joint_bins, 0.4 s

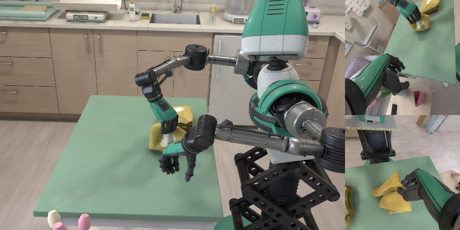R joints 105 9 -92 69 121 -97 -70, 458 24 133, 0 -35 -94, -72 65 -24, 0, tips 22 47 121, 19 61 126, 4 53 123, -13 52 122, -28 54 109. L joints 67 105 -49 110 126 -67 -46, 412 397 187, -1 0 -100, -64 77 0, 39, tips 15 -20 124, 21 -74 125, 4 -74 125, -12 -75 122, -27 -76 109. Torso joints 195. Base. Camera 439 1315 850, 0 -89 -46, -100 -2 3

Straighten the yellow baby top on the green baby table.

120 99 123 98 120 126 126 0 128 128 128 128 128 128 128 128 128 128 128 128 128 128 128 128 128 128 128 128 128 128 104 128 128 128 128 128 128 128 128 128 128 128 128 128 128 128 128 128 128 128
